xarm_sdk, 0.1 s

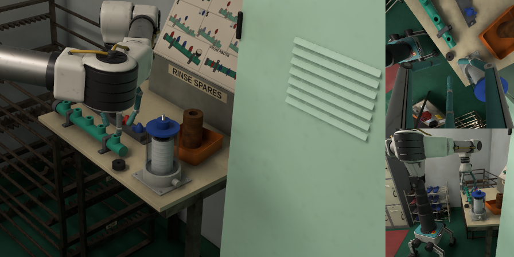R 476 -77 134, 0 0 -100, 71 -70 0, 51, tips 0 -32 199, 28 16 200, -28 16 199. Base. Camera 63 -1421 951, 36 78 -50, 92 -40 5
arm.set_servo_cartesian([476.2, -77.1, 134.3, 179.9, 0.1, 45.3])
arm.set_gripper_position(247)
arm.move_thumb(0.0, -32.0, 199.1)
arm.move_index(27.6, 15.8, 199.5)
arm.move_middle(-27.5, 15.9, 199.4)
base.move(0.0, 0.0, 0.0)

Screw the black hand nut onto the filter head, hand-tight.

arm.set_servo_cartesian([476.2, -77.0, 73.2, 179.9, 0.0, 45.2])
arm.set_gripper_position(250)
arm.move_thumb(0.0, -31.8, 199.4)
arm.move_index(28.1, 15.9, 199.6)
arm.move_middle(-28.0, 16.0, 199.5)
base.move(-0.1, 0.1, 0.0)
